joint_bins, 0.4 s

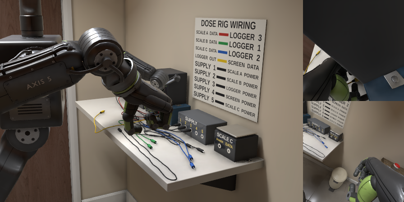R joints 96 118 -75 122 117 -71 -7, 281 -420 261, 0 23 -97, 96 26 6, 10, tips 18 29 106, 17 65 108, 6 43 74, -10 40 66, -21 39 60. L joints 90 50 -114 87 64 -89 154, 512 414 34, 22 0 -98, 30 -95 6, 11, tips 16 -28 107, 17 -66 108, 6 -44 68, -10 -41 60, -22 -41 53. Torso joints 456. Base. Camera 146 -1071 504, 21 94 -25, 98 -22 1

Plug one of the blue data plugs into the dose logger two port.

129 128 126 128 127 129 128 27 128 128 128 128 128 128 128 128 128 128 128 128 128 128 128 145 139 122 206 112 110 145 26 129 127 127 128 130 128 128 128 131 128 128 129 128 128 130 129 128 128 128
